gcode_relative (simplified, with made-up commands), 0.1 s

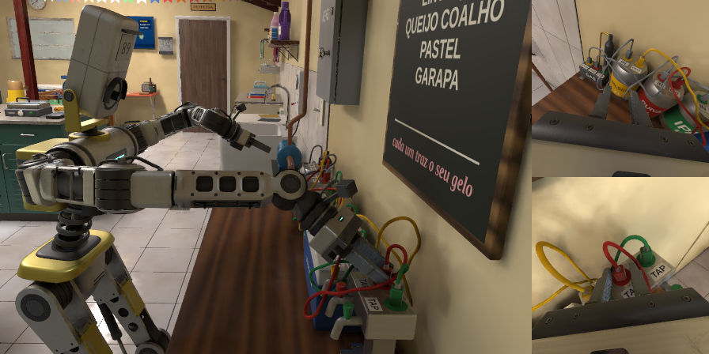R 753 -395 214, 79 -28 -55, -34 -94 -1, 31. L 474 328 254, 77 42 -48, 49 -87 1, 32. Base. Camera 619 -1019 553, -10 95 -28, 99 11 2

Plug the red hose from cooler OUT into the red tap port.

T1 G91 G1 X0.0 Y0.0 Z0.0 A0.0 B0.0 C0.0 S31.6
